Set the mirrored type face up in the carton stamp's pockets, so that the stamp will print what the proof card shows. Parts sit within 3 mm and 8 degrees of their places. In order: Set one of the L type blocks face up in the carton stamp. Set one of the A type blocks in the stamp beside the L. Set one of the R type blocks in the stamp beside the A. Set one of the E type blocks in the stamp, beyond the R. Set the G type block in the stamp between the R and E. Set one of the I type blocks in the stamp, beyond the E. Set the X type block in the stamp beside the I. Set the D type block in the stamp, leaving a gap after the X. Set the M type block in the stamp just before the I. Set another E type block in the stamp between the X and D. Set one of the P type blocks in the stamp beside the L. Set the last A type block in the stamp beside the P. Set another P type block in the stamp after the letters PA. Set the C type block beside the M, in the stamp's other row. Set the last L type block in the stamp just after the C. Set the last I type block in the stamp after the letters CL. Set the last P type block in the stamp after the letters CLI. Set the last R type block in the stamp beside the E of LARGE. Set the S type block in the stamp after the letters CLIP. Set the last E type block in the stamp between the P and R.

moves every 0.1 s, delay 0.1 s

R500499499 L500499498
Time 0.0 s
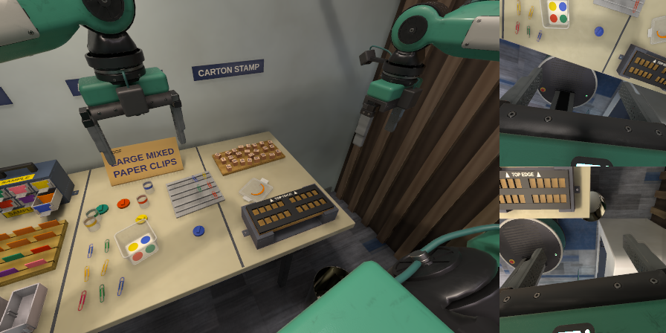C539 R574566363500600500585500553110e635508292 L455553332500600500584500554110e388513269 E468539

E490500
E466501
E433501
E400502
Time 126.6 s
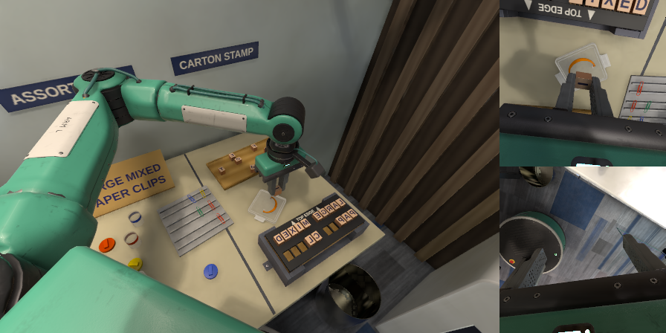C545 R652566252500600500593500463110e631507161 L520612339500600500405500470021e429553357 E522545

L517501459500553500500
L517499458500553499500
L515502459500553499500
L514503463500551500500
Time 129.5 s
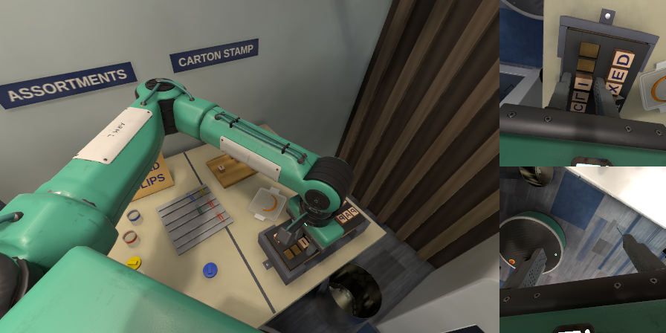C545 R651563252499600500593500463110e631506161 L532620311500600499448500585033e453558358 E522545

L499489500
L498479501500499500500
L496475507500492500500
L493477517500484500497
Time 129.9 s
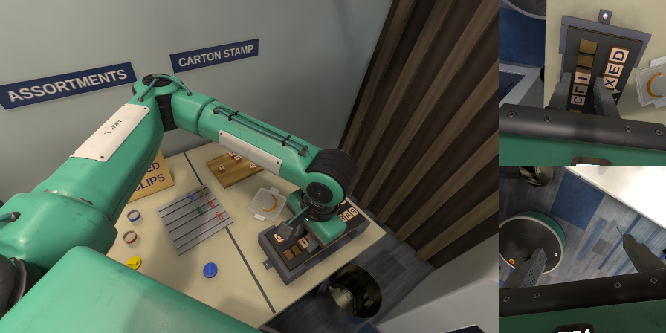C545 R651563252499600500593500463110e631506161 L532614312500600500444500583033e452554358 E522545

L487482530500471500500
L482488541500459500500e465491500
L480493547500452500500e461492499
L480498548500450500500
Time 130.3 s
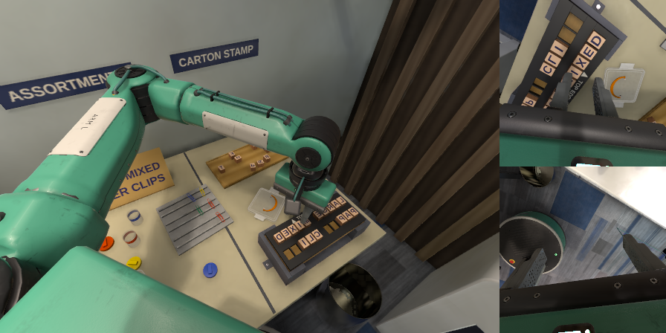C545 R651564252500600500593500463110e631506161 L526608328500600499409501542030e438551358 E522545

L480502548500449500500
L480503549500449500500
L480505549500449500500e473503496
Re502500502 L480508548500449500500e478502496
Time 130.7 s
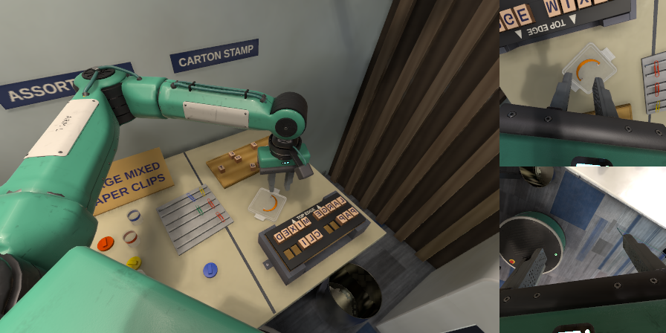C545 R652564252499600500593500463110e631506161 L517610348501600499405501469030e424553356 E522545

L480510548501449501500e481503496
L480512547500449501500e483506496
L481511547500449500500
L481516546501449500500
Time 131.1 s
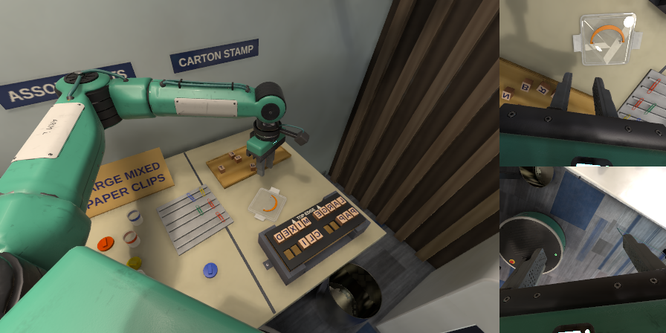C545 R652563252499600500593500463110e631506161 L509614369501600499452500412030e417554355 E522545

L483519542501451500500
L484522536500456500500e497509499
L489521525500467500500
L494518513501480500500
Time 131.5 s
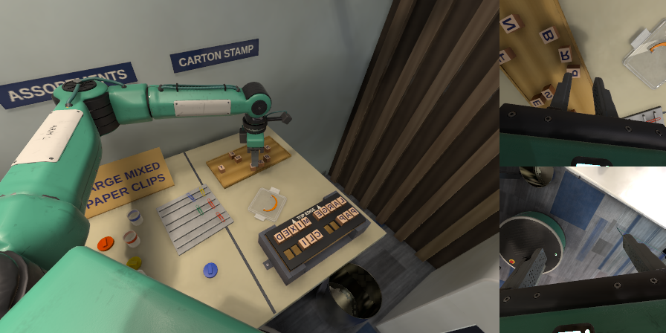C545 R652563252500600500593500463110e631506161 L503623384501600500513499401030e415558354 E522545

L497511504501491500500
L499503501501497500500
hold
hold
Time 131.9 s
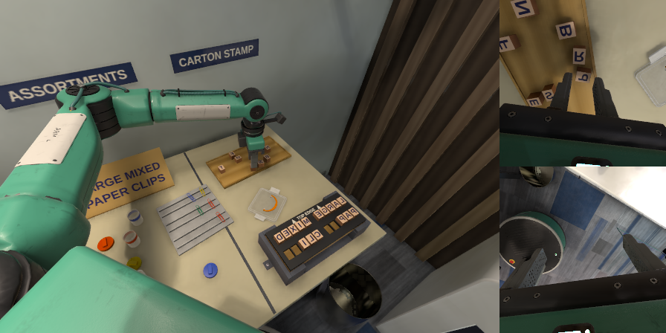C545 R652563252500600500593500463110e631506161 L502626385500600501522501402030e415559354 E522545

L499505499
L499510499499501500500
L499511499
L499508499
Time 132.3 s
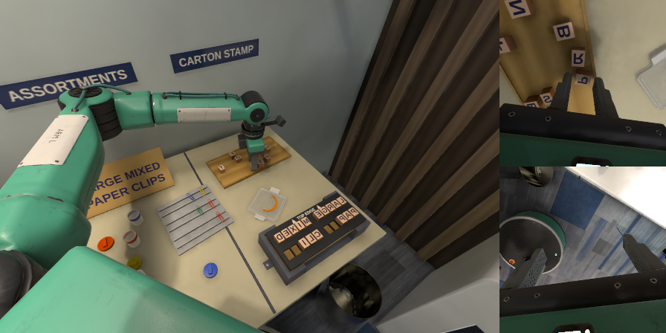C545 R652563252500600500593500463110e631506161 L502630385500600500521500402030e416561354 E522545

L499505499
L499503500500500500470
hold
hold
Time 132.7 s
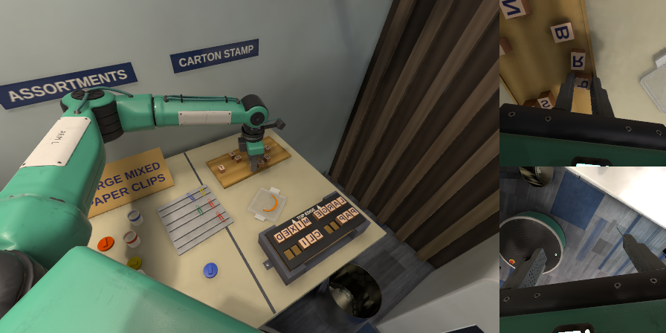C545 R652563252500600500593500463110e631506161 L502631385500600500521500402021e416562354 E522545

hold
L499498499
L499488499
L500477498500501500500
L502471493500507500500
